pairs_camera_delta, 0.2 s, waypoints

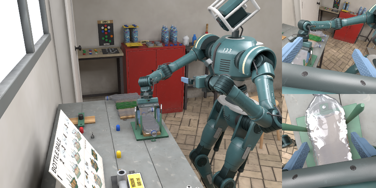R 44 143 1465, 10 99 -4, -98 9 -17, 93. L 245 -71 1238, -34 -18 92, 94 -10 33, 110. Base. Camera 728, -2 -93 -36

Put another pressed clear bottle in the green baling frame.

R: position x=+0 y=-1 z=+0 rotation rx=+0.0 ry=+0.3 rz=+0.1 | L: position x=+0 y=+0 z=+0 | base forward=+0 left=+0 turn_left=+0.0
